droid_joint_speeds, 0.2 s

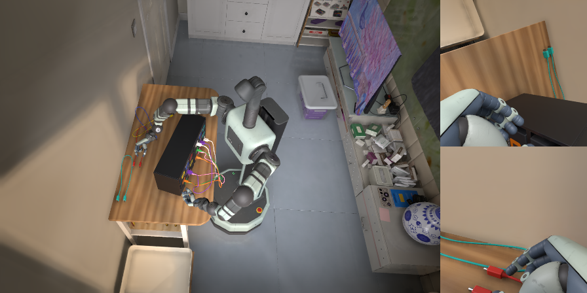R joints 101 23 -27 84 -56 34 25, 575 -358 53, 42 62 -66, 83 -56 0, 13, tips 13 21 104, 13 57 105, 5 36 62, -8 34 55. L joints 121 25 2 115 -49 -1 59, 467 62 187, 3 -100 8, -50 5 87, 24, tips 12 -21 104, 18 -58 106, 3 -57 105, -10 -58 102. Torso joints 713. Base. Camera 724 690 1658, -32 -45 -83, -85 52 5

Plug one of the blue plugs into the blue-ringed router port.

[0.00, 0.00, 0.00, -0.02, 0.00, -0.01, 0.01, 0.83, 0.000, 0.000, 0.000, 0.000, 0.000, 0.000, 0.000, 0.000, 0.000, 0.000, 0.000, 0.000, 0.00, 0.00, 0.00, 0.00, 0.00, 0.00, 0.00, 0.71, 0.000, 0.000, 0.000, 0.000, 0.000, 0.000, 0.000, 0.000, 0.000, 0.000, 0.000, 0.000, 0.000, 0.000, 0.000, 0.00]
